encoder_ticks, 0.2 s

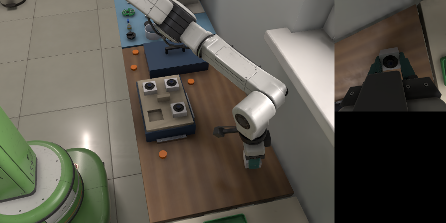R joints -11 41 81 76 -31 -79 -51, 735 -305 60, 20 -3 -98, -24 -97 -2, 45. Torso joints 599. Base. Camera 404 -672 832, 13 61 -78, 97 -24 -2
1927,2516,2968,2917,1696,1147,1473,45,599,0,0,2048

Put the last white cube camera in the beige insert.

1821,2491,3017,3030,1674,1070,1462,35,599,0,0,2048
